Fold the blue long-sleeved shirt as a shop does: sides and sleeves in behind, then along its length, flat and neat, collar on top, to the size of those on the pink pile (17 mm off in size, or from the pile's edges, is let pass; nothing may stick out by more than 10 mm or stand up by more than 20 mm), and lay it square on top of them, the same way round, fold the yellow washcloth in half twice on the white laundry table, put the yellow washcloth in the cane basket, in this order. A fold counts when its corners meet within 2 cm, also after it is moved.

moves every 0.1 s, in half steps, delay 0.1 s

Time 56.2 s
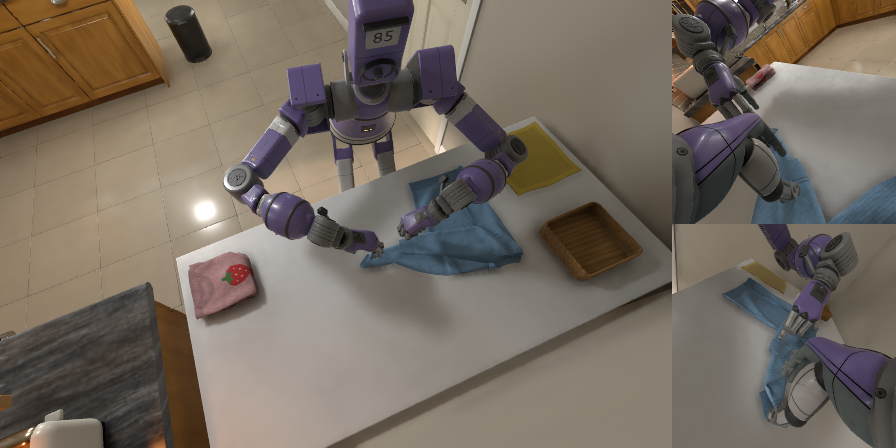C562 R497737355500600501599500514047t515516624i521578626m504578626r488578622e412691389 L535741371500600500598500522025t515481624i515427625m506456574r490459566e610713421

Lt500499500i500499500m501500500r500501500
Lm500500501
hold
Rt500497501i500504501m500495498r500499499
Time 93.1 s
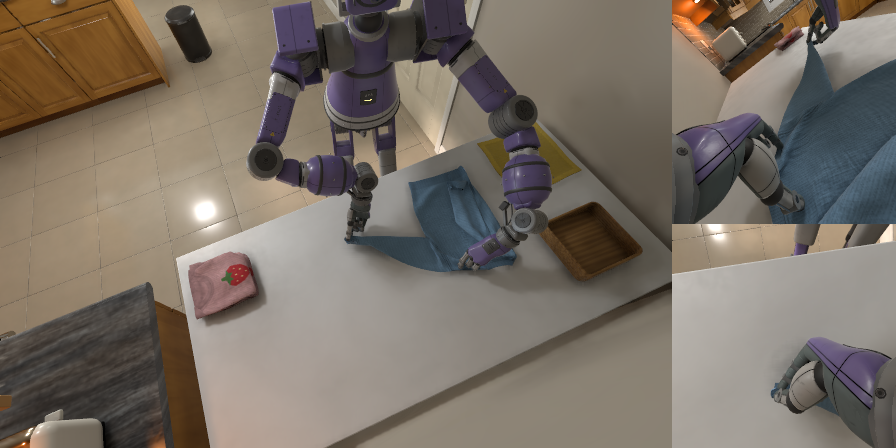C562 R485746370468550420519586547000t516539623i517554624m507545563r490544556e433671392 L583752350500600500591500543049t515497625i515409626m507457574r490460566e602677424

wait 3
L500502500
L500504500
hold
L500502500
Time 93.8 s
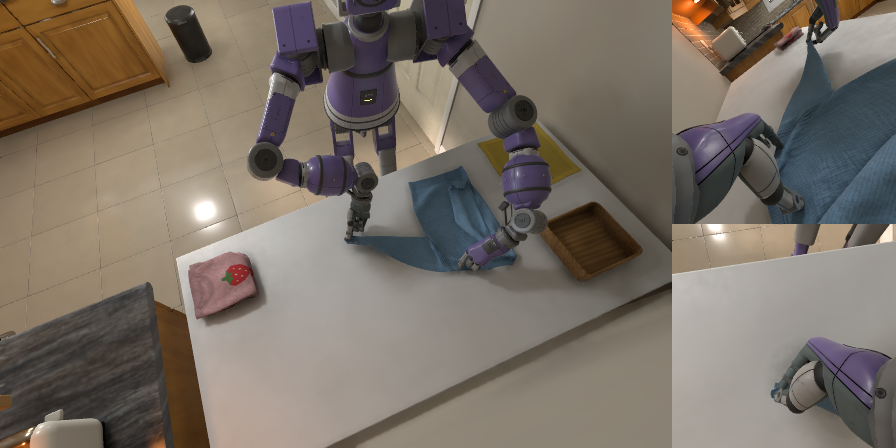C562 R485746370468550420519586547000t516539623i517554624m507545563r490544556e433671392 L583753350500600500590500543049t515497625i515409626m507457574r490460566e602677424

L500502500
L500504500
Lt500502500i500498500
L500502500
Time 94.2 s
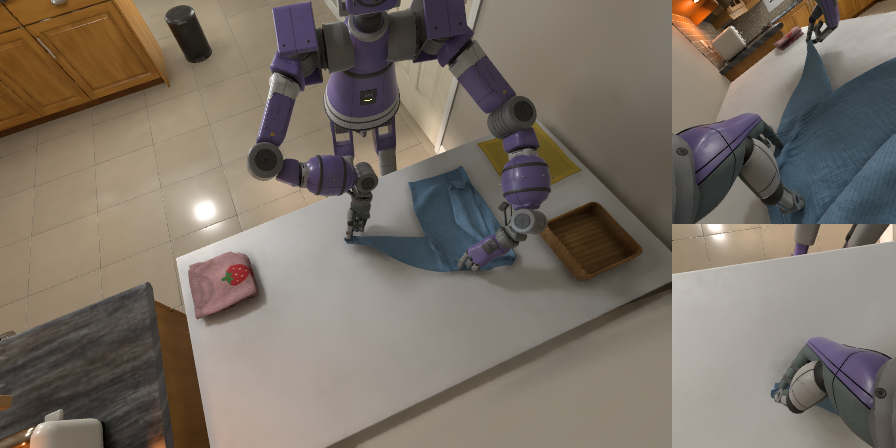C562 R485746370468550420519586547000t516539623i517554624m507545563r490544556e433671392 L583753350500600500591500543050t515498625i515408626m507457574r490460566e602677424

L500502500t500504500i500496500
L500504500
Lt500504500i500495500
Lt500505499i500495499
Lt500506499i501494499
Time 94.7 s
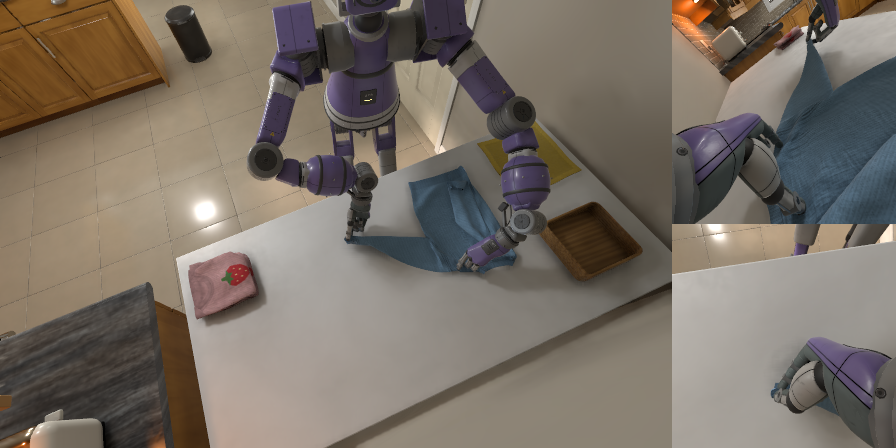C562 R485746370468550420519586547000t516539623i517554624m507545563r490544556e433671392 L583754350500600500591500542056t515501625i515404626m507457574r490460566e601677423

Lt500507499i501495499
Li501496500
L500502500i500497500
Lt500503499i500497499
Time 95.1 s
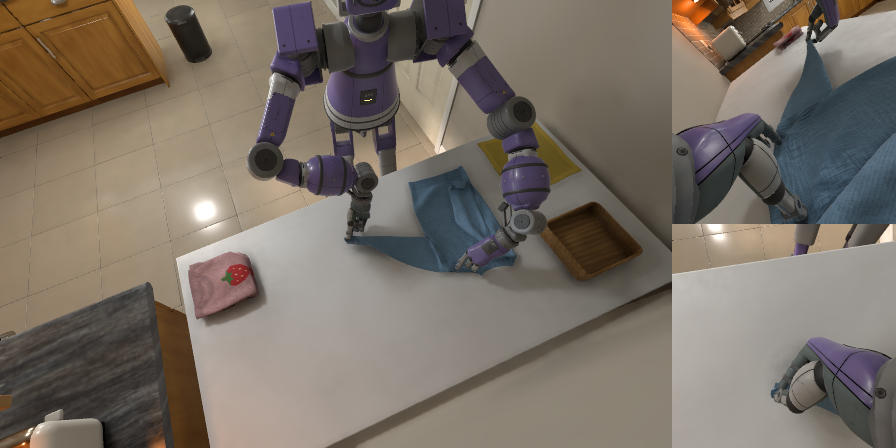C562 R485746371468550420519586547000t516539623i517554624m507545563r490544556e433671392 L583754350500600500591500543065t515508624i515399625m507457574r490460566e601677423

L500504500
L500502500t500505499i500496499
Lt500504499
Li500494498
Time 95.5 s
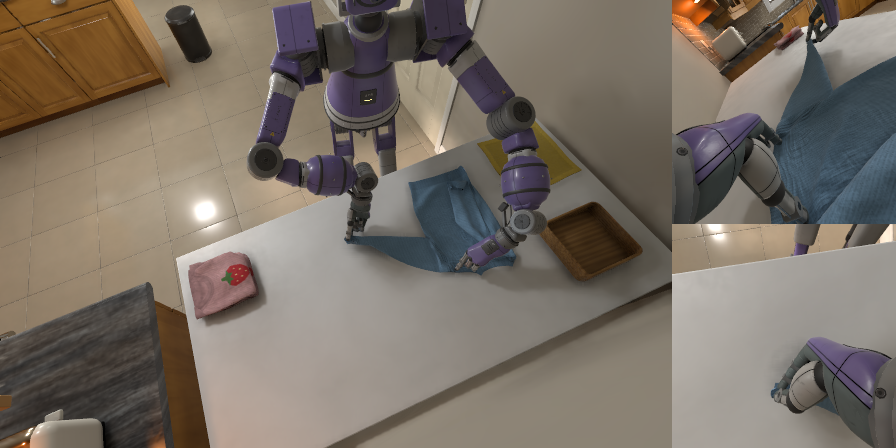C562 R485746371468550420519586547000t516539623i517554624m507545563r490544556e433671392 L583754350500600500591500542068t515511623i515399625m507457574r490460566e601677423

L500502500
L500502500t500502499i500495498
Li500495498
L500502500
Lt500501499
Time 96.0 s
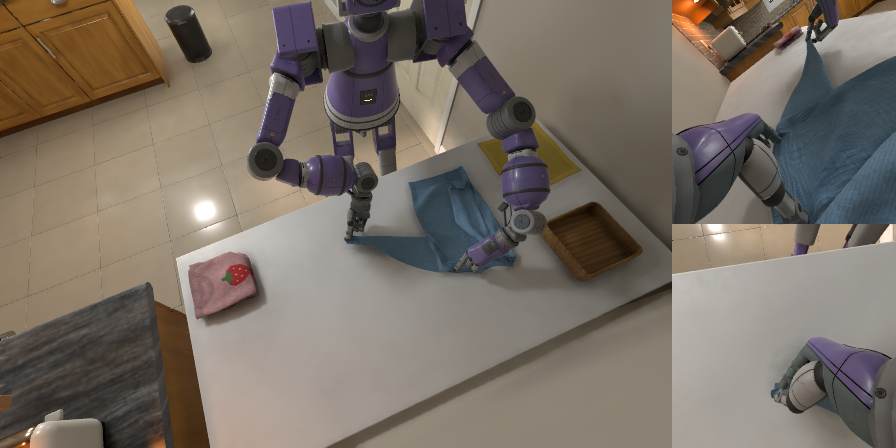C562 R485746370468550420519586547000t516539623i517554624m507545563r490544556e433671392 L583754350500600500591500542071t515512623i515395624m507457574r490460566e601677423

Lt500499500i500497499
L500502500t500497500
Lt501495501
Lt501496501i500499500
Li500501500
L500502500
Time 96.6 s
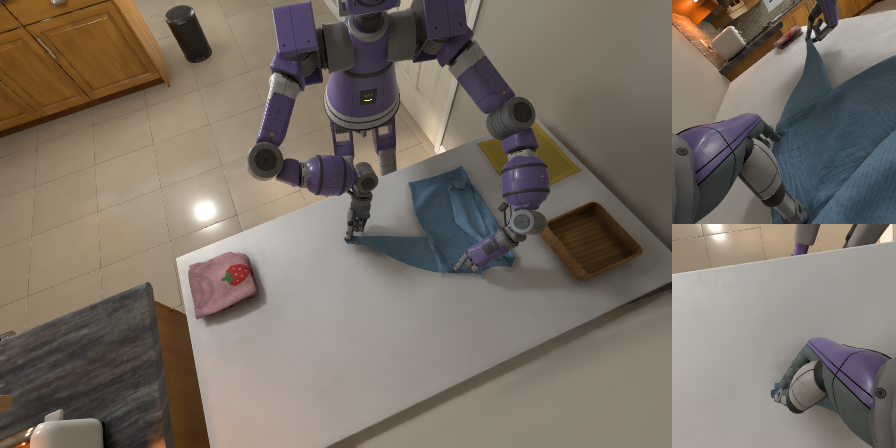C562 R485746370468550420519586547000t516539623i517554624m507545563r490544556e433671392 L583754350500600500591500543068t515508623i515393623m507457574r490460566e601677423

Li500502501
hold
Li500502501
Li500503501
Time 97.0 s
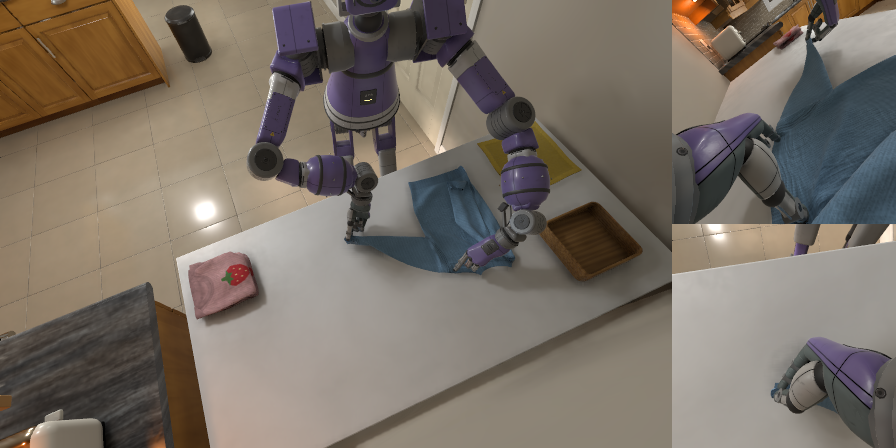C562 R485746371468550420519586547000t516539623i517554624m507545563r490544556e433671392 L583754350500600500591500542067t516508623i515394624m507457574r490460566e601677423

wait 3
Lt500499500i500502500
hold
L500502500
Li501502501
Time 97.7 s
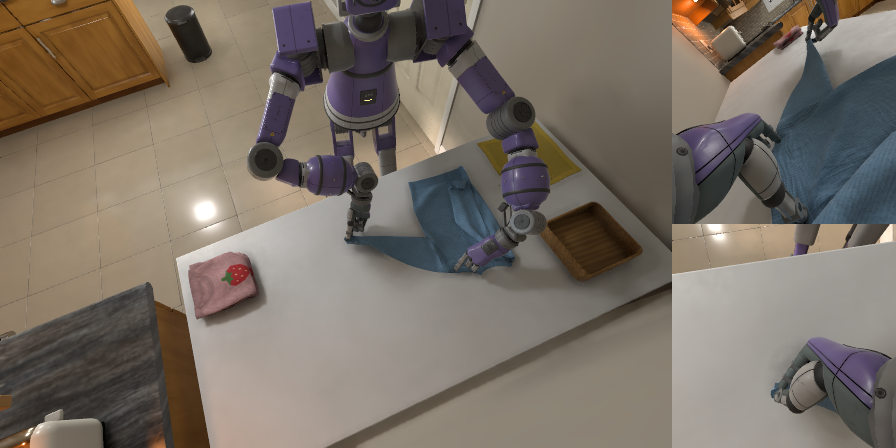C562 R485746371468550420519586547000t516539623i517554624m507545563r490544556e433671392 L583754350500600500591500543066t516507623i515396624m507457574r490460566e601677423

Li501503501
Li501505501
Li500506501
Li500506502
Li500506502
Li500507502
hold
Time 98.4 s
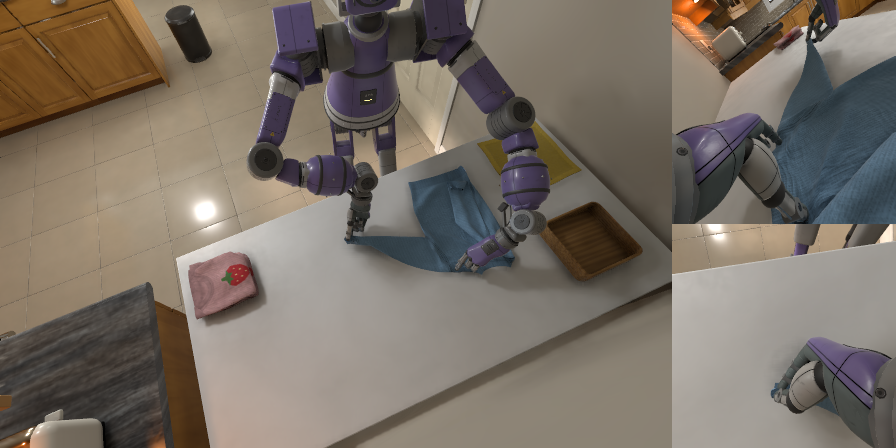C562 R485746370468550420519586547000t516539623i517554624m507545563r490544556e433671392 L583754349500600500591500542062t516507623i515403626m507457574r490460566e601677423

Li500506501
Li500506501
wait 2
L503502500
Li500505501
Lt499502500
L501504502t499504500
Li501503501
hold
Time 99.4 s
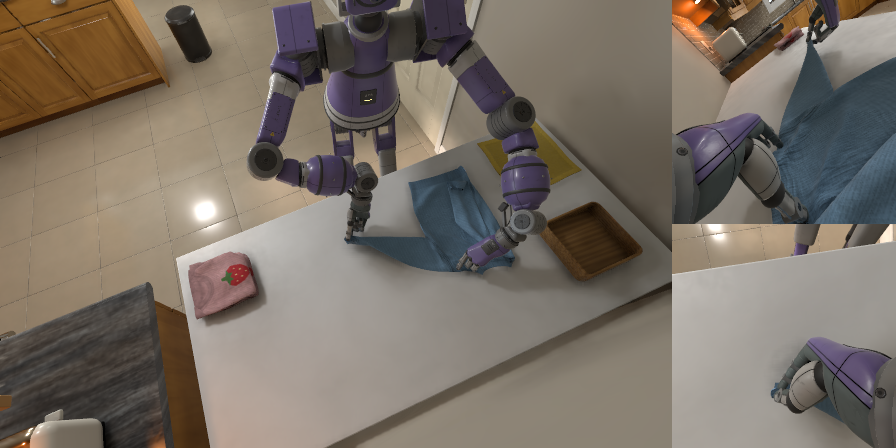C562 R485746371468550420519586547000t516539623i517554624m507545563r490544556e433671392 L582754349500600500591500543064t515510623i515407627m507457574r490460566e601677423

L503502500
Li501501500
hold
Li501500500
Li500499500
hold
L501504502
Li500499499
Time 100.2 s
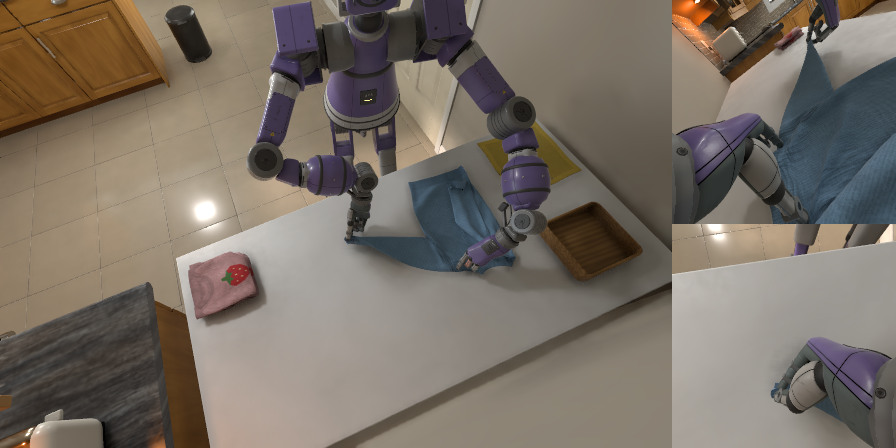C562 R485746371468550420519586547000t516539623i517554624m507545563r490544556e433671392 L583754350500600500590500543065t515511623i515405627m507457574r490460566e601677423

L501502502
Li500498499
Li500499500
L500502500
Lt500497501i500505502
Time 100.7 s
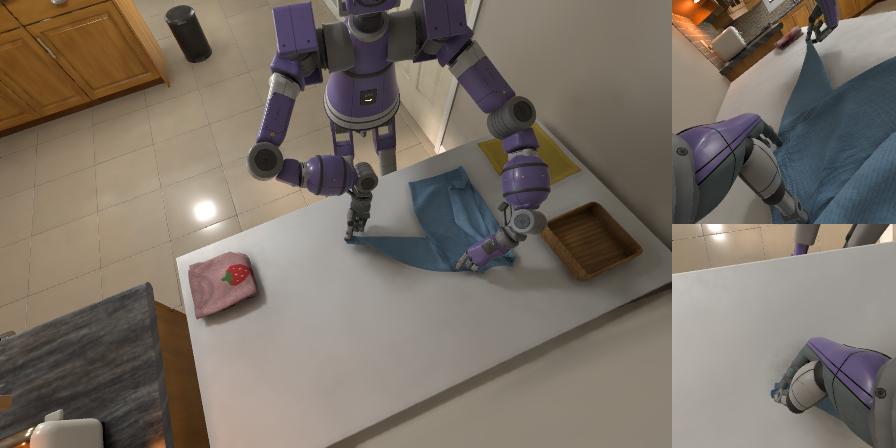C562 R485746370468550420519586547000t516539623i517554624m507545563r490544556e433671392 L583754350500600500591500543065t515510623i515404626m507457574r490460566e602677424

Lt501502500i501501501
hold
Lt500503499i501499499
Li501498499
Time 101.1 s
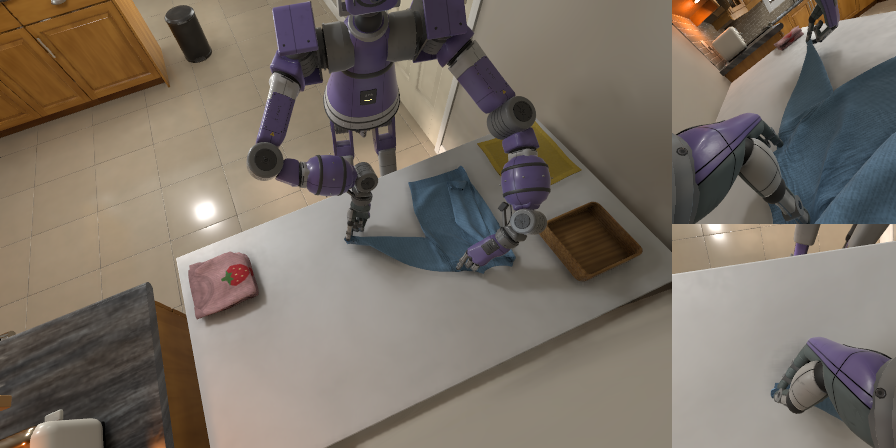C562 R485746370468550420519586547000t516539623i517554624m507545563r490544556e433671392 L583754350500600500591500543067t515512623i516404626m507457574r490460566e602677424

Li500497499
hold
hold
Li500501500
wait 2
L500504500
Li500502501
L502502499
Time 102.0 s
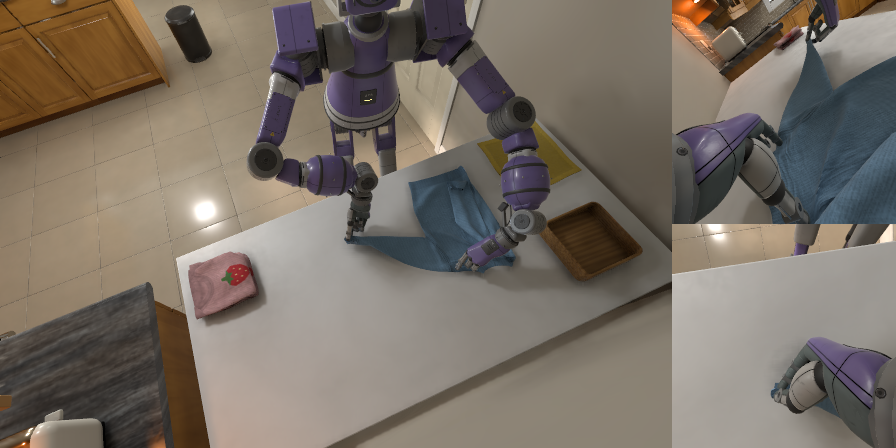C562 R485746371468550420519586547000t516539623i517554624m507545563r490544556e433671392 L583754350500600500591500542068t515512623i516402626m507457574r490460566e601677423

Li500503501
L500502500
hold
Li499502500
Li499501500
hold
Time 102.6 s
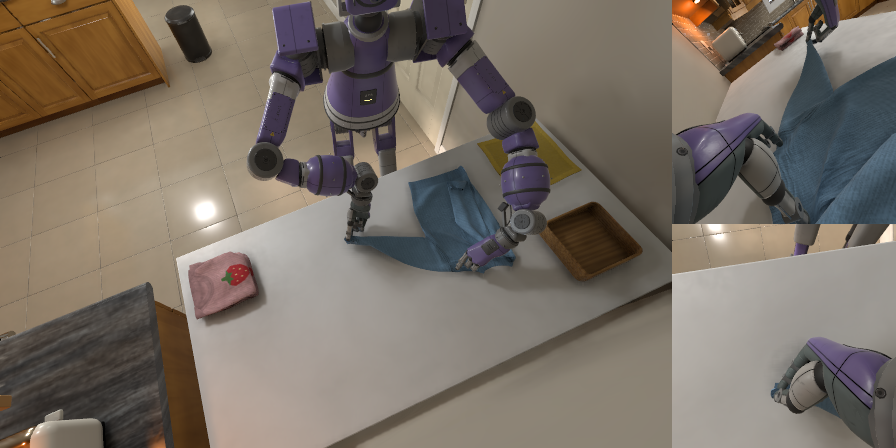C562 R485746370468550420519586547000t516539623i517554624m507545563r490544556e433671392 L583754350500600500591500542068t515512623i515403626m507457574r490460566e601677423

Li500501500
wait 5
Li501502501
Li501503501
hold
hold
hold
hold
Li500502500
hold
Li500501500
hold
hold
Li500502501
hold
Li500503501
Li500502500
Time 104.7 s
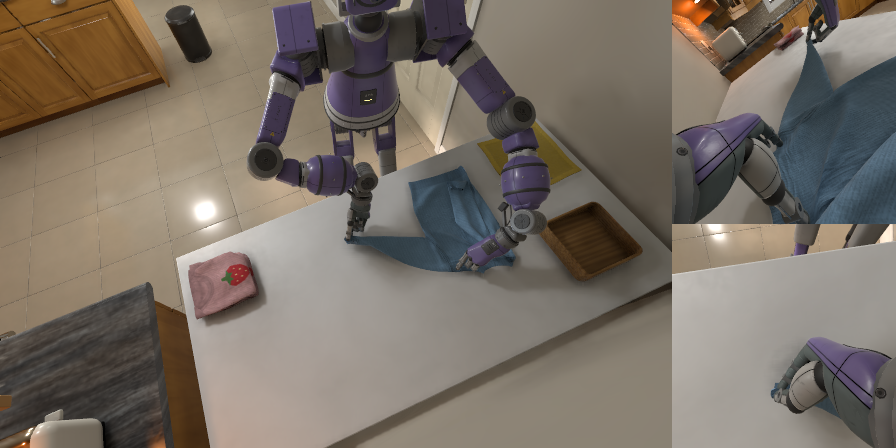C562 R485746371468550420519586547000t516539623i517554624m507545563r490544556e433671392 L583754350500600500591500542067t515512623i515404626m507457574r490460566e601677424

hold
Li500501500
hold
Li500501500
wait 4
Li500502501
hold
Li500503501
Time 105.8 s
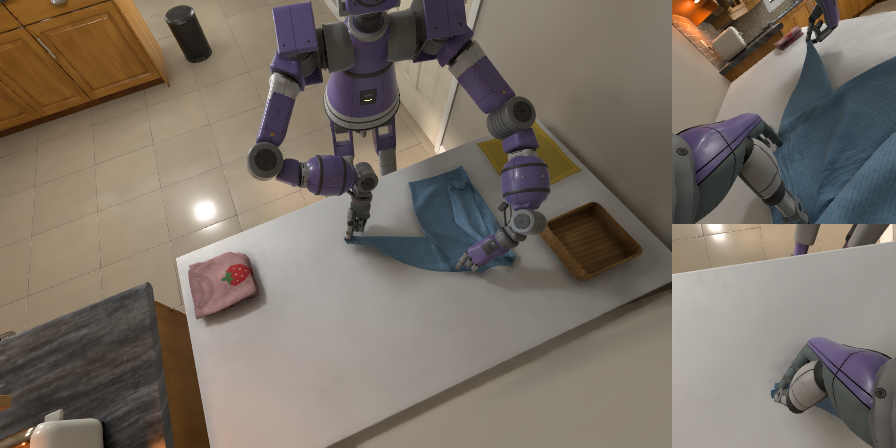C562 R485746370468550420519586547000t516539623i517554624m507545563r490544556e433671392 L583754350500600500591500542067t515512623i515403626m507457574r490460566e601677424

hold
Li500502500
Li500501500
hold
hold
Li501500500
hold
hold
hold
Li500501500
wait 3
Li500502501
hold
Li500503501
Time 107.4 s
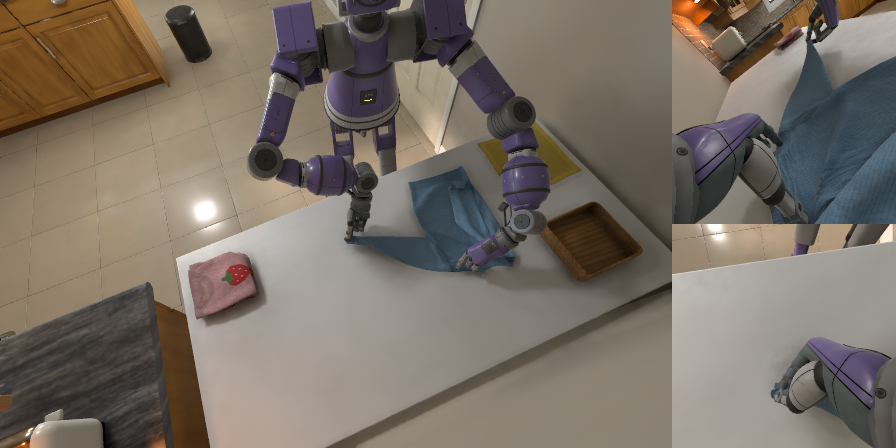C562 R485746370468550420519586547000t516539623i517554624m507545563r490544556e433671392 L583754350500600500591500543067t515512623i516403626m507457574r490460566e601677424

hold
Li500502500
Li500501500
hold
hold
Li500501500
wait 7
Li500502501
hold
Li500503501
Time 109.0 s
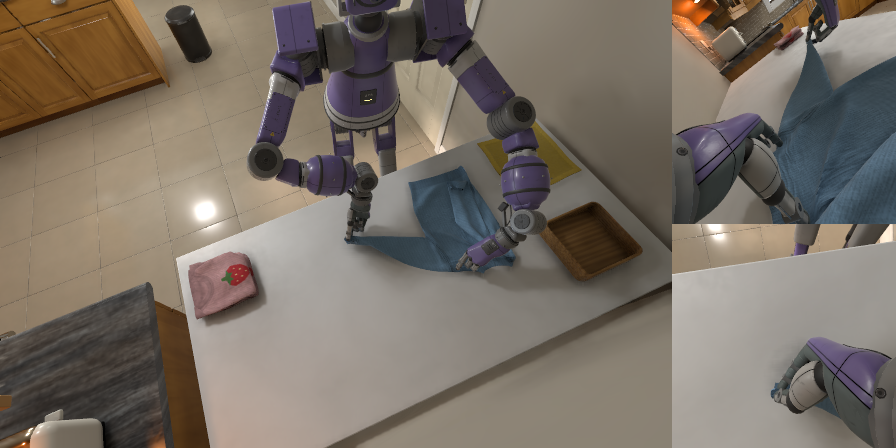C562 R485746371468550420519586547000t516539623i517554624m507545563r490544556e433671392 L583754350500600500591500542067t515512623i515404626m507457574r490460566e601677424

hold
Li500501500
hold
Li501500500
hold
Li500499500
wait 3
Li500499499
hold
Li500498499
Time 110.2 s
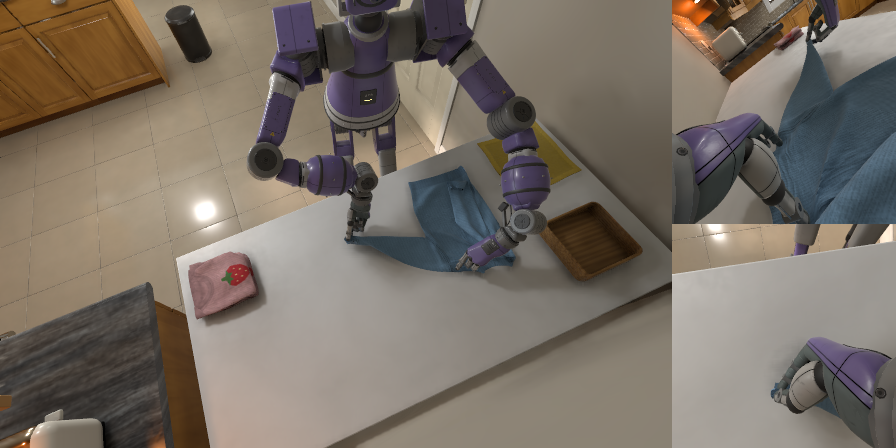C562 R485746370468550420519586547000t516539623i517554624m507545563r490544556e433671392 L583754350500600500591500542068t515512623i515402625m507457574r490460566e601677424

hold
Li501500500
Li500501500
Li500502501
L500502500i500503501
Li500504501
hold
hold
Li501503501
Li501503501
Li501504501
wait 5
Li500502500
hold
hold
Li500502501
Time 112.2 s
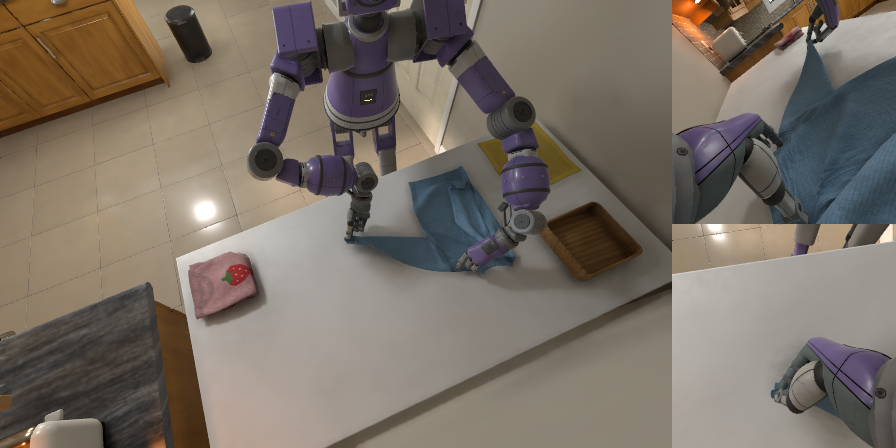C562 R485746370468550420519586547000t516539623i517554624m507545563r490544556e433671392 L583754350500600500591500543067t515512623i516404626m507457574r490460566e601677423

Li500503501
hold
hold
hold
hold
Li499502500
hold
Li500501500
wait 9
Li501502500
Li501502501
hold
hold
hold
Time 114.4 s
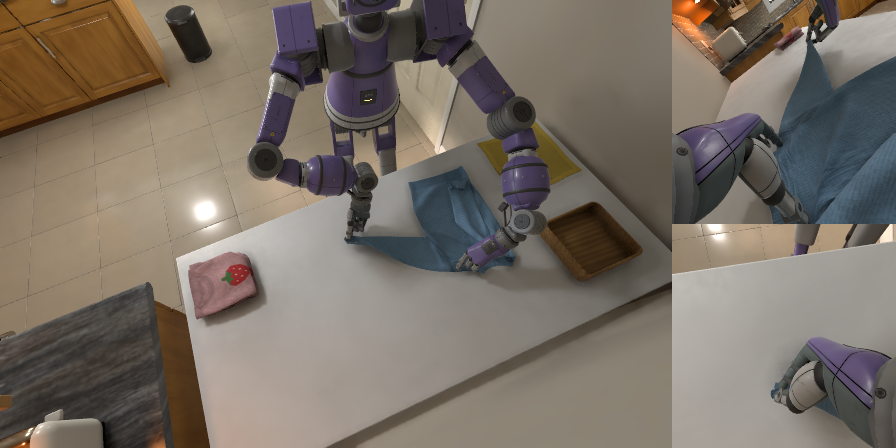C562 R485746371468550420519586547000t516539623i517554624m507545563r490544556e433671392 L583754350500600500590500543067t515512623i516405626m507457574r490460566e601677423

hold
Li500501500
Li500500499
Re496508505 Li500499499
Re487536522 Li500499500
Re481558537
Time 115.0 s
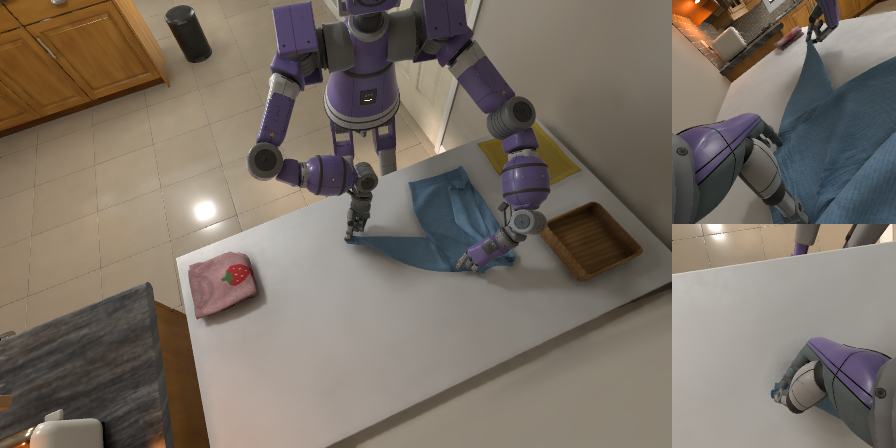C562 R486746370468550420519586547000t516539623i517554624m507545563r490544556e431674394 L583754350500600500590500543067t515512623i516403626m507457574r490460566e601677423

Re482566546
Re488564550 Li500501500
Re493562550
R500502500e500562553
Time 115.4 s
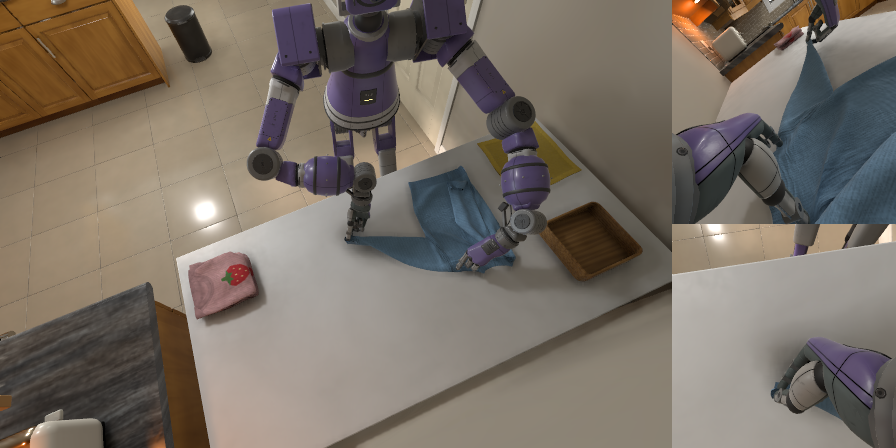C562 R485746370468551420519586547000t516539623i517554624m507545563r490544556e428688405 L583754350500600500591500543067t515512623i515403626m507457574r490460566e601677423

Re506560554
Re511558557
Re516554558
Re522554561
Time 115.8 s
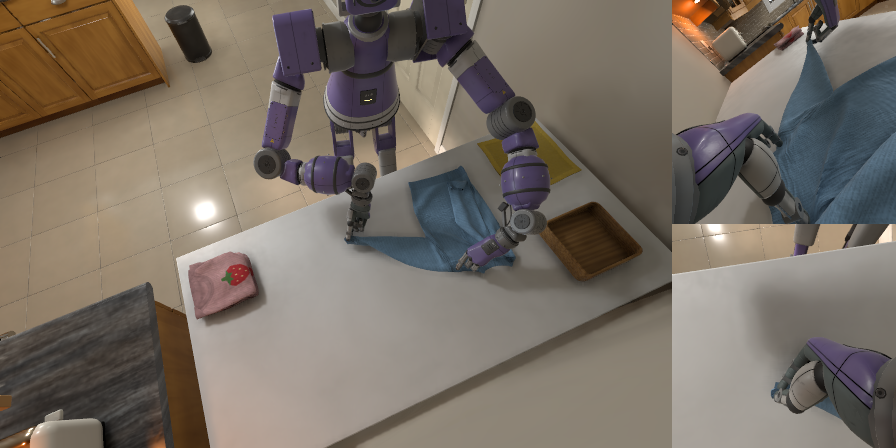C562 R485746370468551420519586547000t516539623i517554624m507545563r490544556e430701417 L583754350500600500591500543067t515512623i515403626m507457574r490460566e601677423

Re527550562
Re533548563
Re540544565 Li501502500
Re546540563 Li501502501
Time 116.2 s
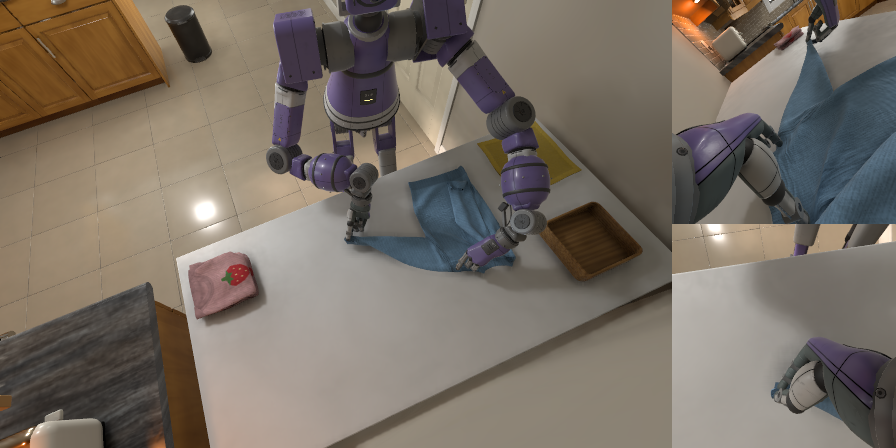C562 R485746370468551420519586547000t516539623i517554624m507545563r490544556e437711431 L583754350500600500591500543067t515512623i516404626m507457574r490460566e601677423

Re551534564
Re557530562 Li500502501
Re556524558
R501498502494500502500
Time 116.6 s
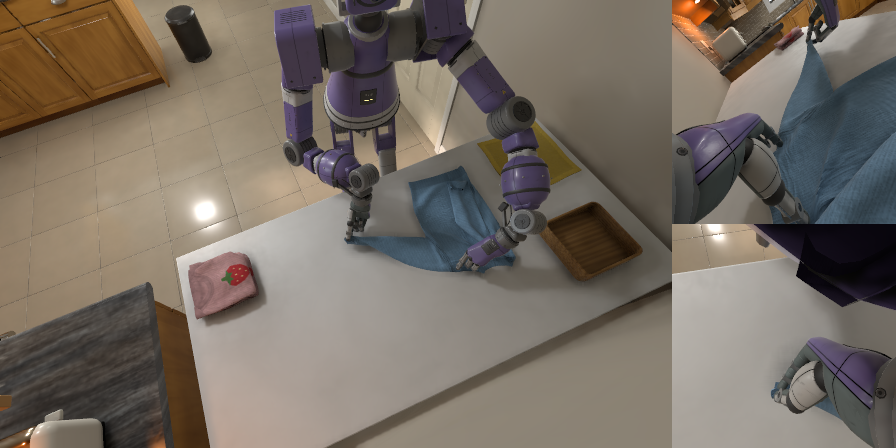C562 R485746371468550420519586547000t516539623i517554624m507545563r490544556e449718444 L583754350500600500590500543067t515512623i515404626m507457574r490460566e601677424

R501496502490500503500 Li501501500
R501496502486500505500 Li501500500
R501496502485500507500
R502494503485500507500
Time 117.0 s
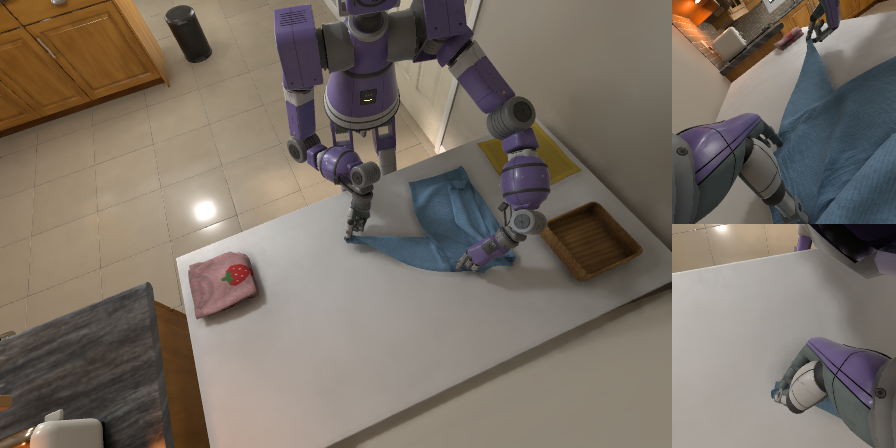C562 R485745371466542416516591539000t515539623i517554624m507545563r490544556e448718447 L583754350500600500590500543067t515512623i516404626m507457574r490460566e601677424

R502494503483500508500
R502494503480498507500 Li500499500
R502494503480498507500
R502492503480500507500
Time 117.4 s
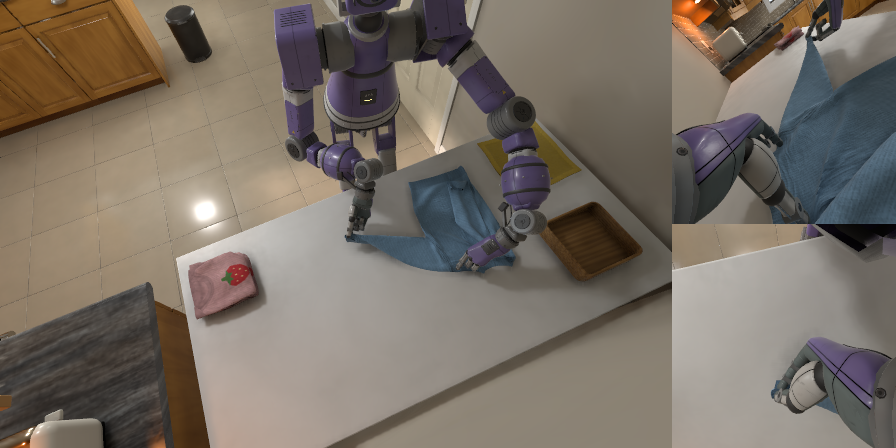C562 R486743371465528411511596526000t515539623i517554624m507545563r490544556e447718449 L583754350500600500590500543068t515512623i516403626m507457574r490460566e601677424

R502492503479500509500
R501492504477498510500 Li500499499
R501494504476498508500
R501494504476500508500
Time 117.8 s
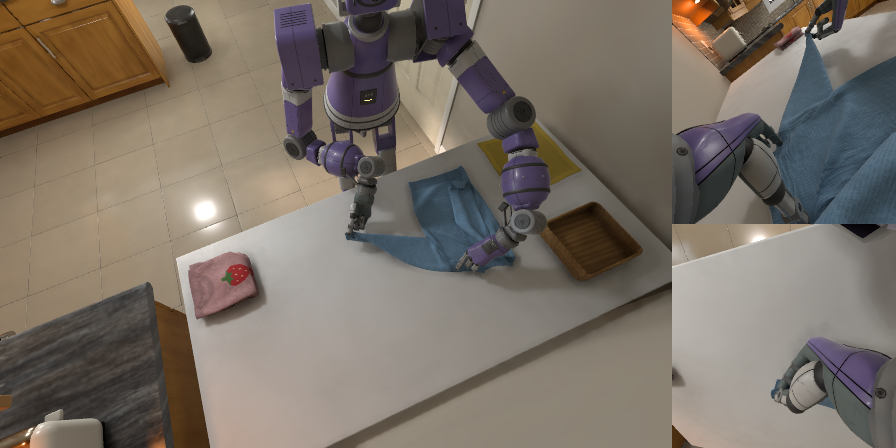C562 R486740372464508407504600507000t515539623i517554624m507545563r490544556e445718451 L583754350500600500591500543068t515512623i515402625m507457574r490460566e601677424

R502492503477500510500
R502492503477498510500 Li500501500
R502492503477498510500 Li500502501
R502492503477500510500
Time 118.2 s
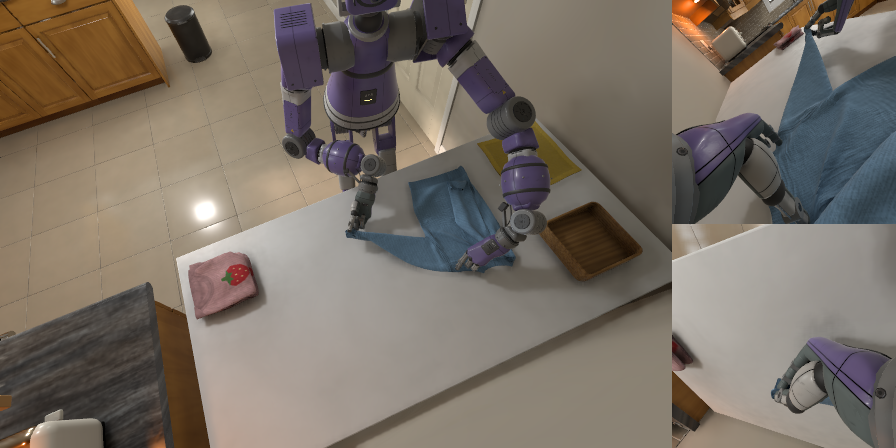C562 R487738373465491407497600492000t515539623i517554624m507545563r490544556e444718452 L583754350500600500591500543068t515512623i515402625m507457574r490460566e601677423

R501494502479500509500 Li500503501
R501494502480498507500 Li500503501
R501492502480498507500 Li500503501
R501494502480500507500
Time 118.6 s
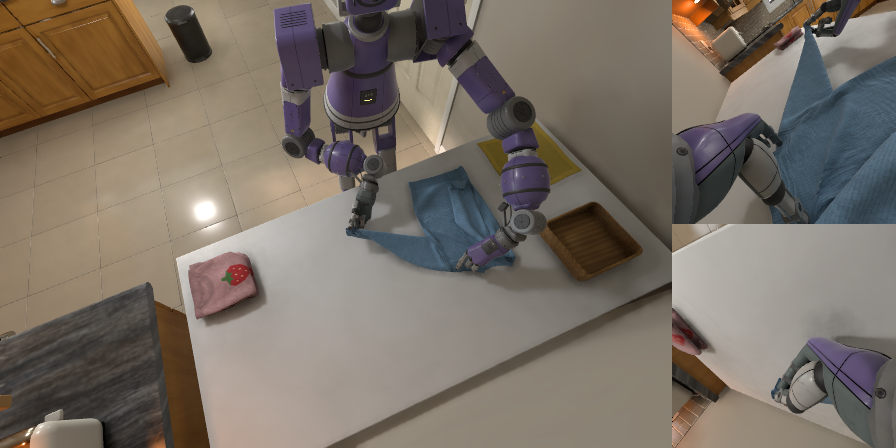C562 R487735374467472410491596474000t515540623i517553624m507545563r490544556e443718453 L583754350500600500591500542068t515512623i515403626m507457574r490460566e601677423

R501494502482500506500
R501494502485500507500
R500496500486500505500
R500496500488500504500 Li500501500
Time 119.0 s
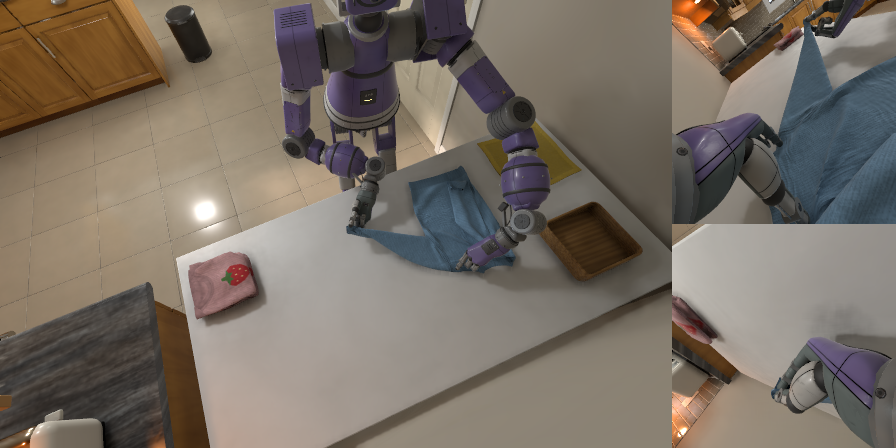C562 R487734374468462413487592464000t515540623i517553624m507545563r490544556e444718452 L583754350500600500591500542068t515512623i515403626m507457574r490460566e601677423

R500496500491500504500
Li501500500
R500500500
hold
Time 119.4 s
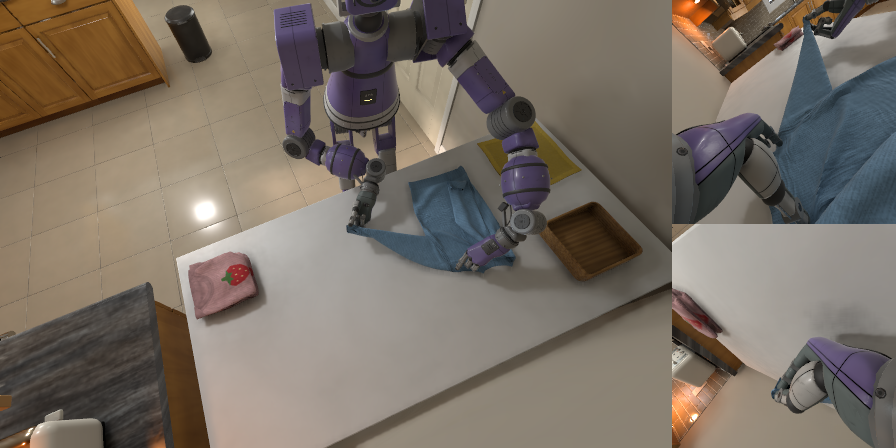C562 R487733374469458415485591460000t515540623i517553624m507545563r490544556e444718452 L583754350500600500590500543068t515512623i516402626m507457574r490460566e601677423

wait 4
Li500500499
hold
hold
Li500501501
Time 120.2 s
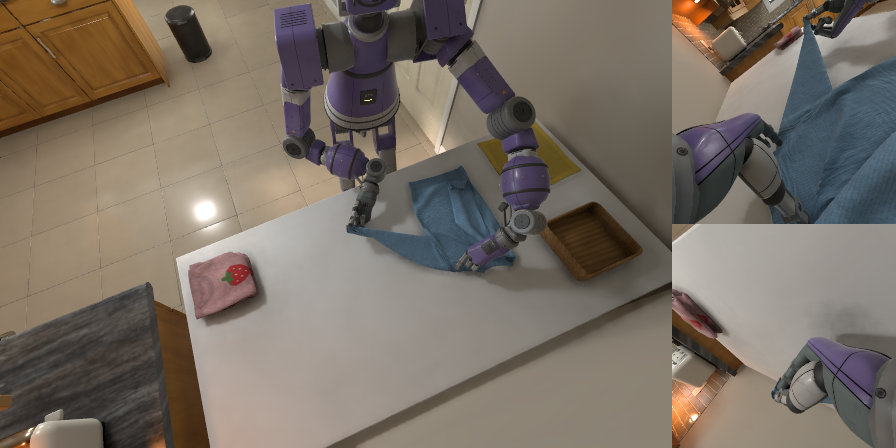C562 R487733374469458415485591460000t515540623i517553624m507545563r490544556e444718452 L583754350500600500590500543068t515512623i516402625m507457574r490460566e601677423

Li500502501
Li500504501
Li500504501
hold
Li500504501
hold
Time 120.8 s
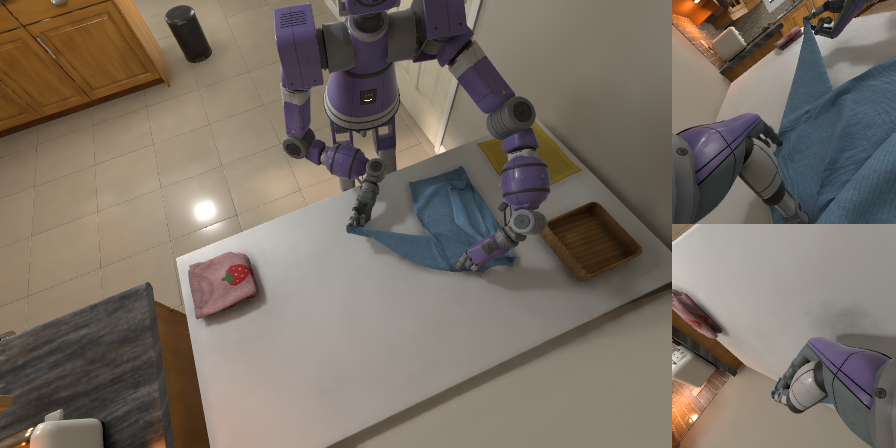C562 R487733374469458415485591460000t515539624i517553624m507545563r490544556e444718452 L583754350500600500591500542067t515512623i515404626m507457574r490460566e601677423

hold
Ri506469482
hold
Rt505534482
hold
Rt505535481
hold
hold
Li500504501
hold
hold
hold
Li500503500
hold
Li500502500
hold
Li501502501
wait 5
Li500501500
hold
hold
Li500501500
hold
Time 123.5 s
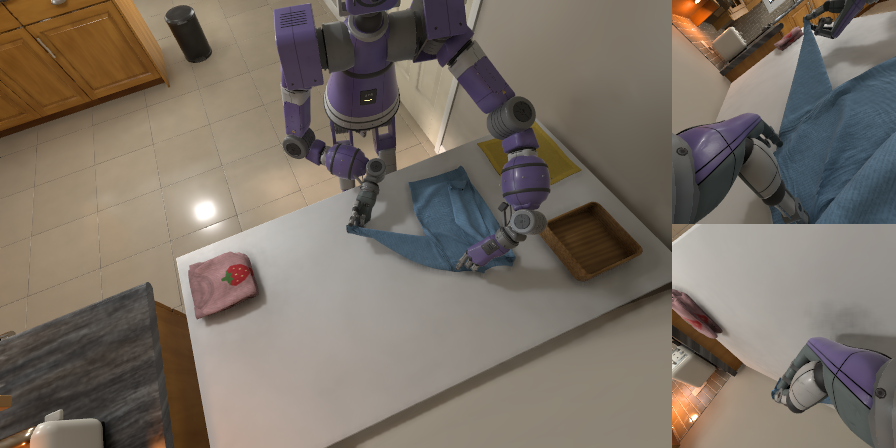C562 R487733374469458415485591460000t515539624i517553624m507545563r490544556e444718452 L583754350500600500591500543067t515512623i516404626m507457574r490460566e601677424

hold
Li500501500
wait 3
Li501502501
hold
Li501503501
hold
hold
Li500502500
hold
Li500501500
hold
hold
Li500502501
Rt505533483i506471483r500499501 Lt500495502i500508502
Rt502520492i503483492m500500502r500498504
Rt501503499i500499499m499499508r500497507
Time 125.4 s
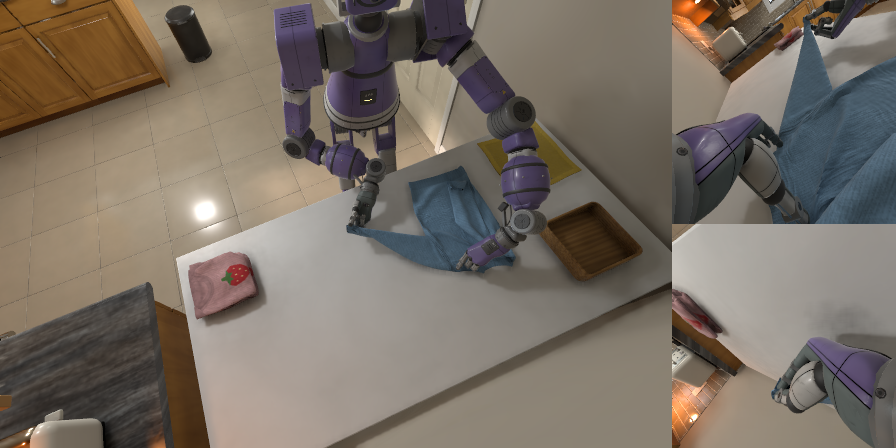C562 R487733374469458415485591460000t515539624i517553624m507545563r490542557e444718452 L583754350500600500591500543063t515509624i515406627m507457574r490460566e601677424

Rt500495501i499506502m499499510r500497507
Rt500494501i499507502r500499506 Li500504501
Ri499506501m500499504r500500504 Li500503500
Ri499502500m500500502 Li500502500
